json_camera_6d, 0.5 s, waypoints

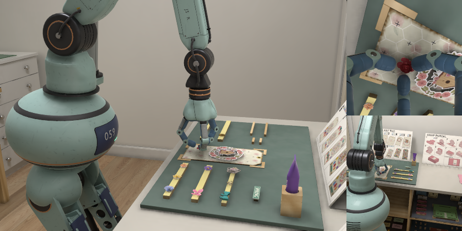R 78 93 1095, 3 95 30, 94 8 -34, 22, tips 0 -20 132, 17 9 132, -16 8 132. Base. Camera 446, -2 -95 -30
{"arm": {"position": [0.078, 0.093, 1.095], "rotation": [0.344, -0.288, 0.894, 0.939, 0.076, -0.337], "gripper": 0.022, "thumb": [0.000, -0.020, 0.132], "index": [0.017, 0.009, 0.132], "middle": [-0.016, 0.008, 0.132]}, "base": [0.000, 0.000, 0.000]}

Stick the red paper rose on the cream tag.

{"arm": {"position": [0.078, 0.098, 1.097], "rotation": [0.342, -0.288, 0.894, 0.939, 0.076, -0.335], "gripper": 0.015, "thumb": [0.000, -0.015, 0.133], "index": [0.014, 0.008, 0.133], "middle": [-0.012, 0.007, 0.133]}, "base": [0.000, 0.000, 0.000]}
